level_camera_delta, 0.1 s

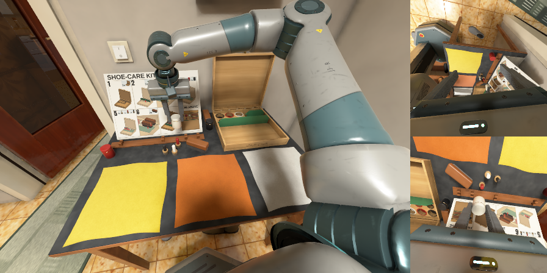R -121 318 476, -4 97 26, -99 -1 -14, 39. L -525 178 231, 45 87 22, -45 0 89, 128. Head -26 41. Camera 460, 0 66 75, 100 0 0

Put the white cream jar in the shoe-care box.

R551499527500500500486 L500500500
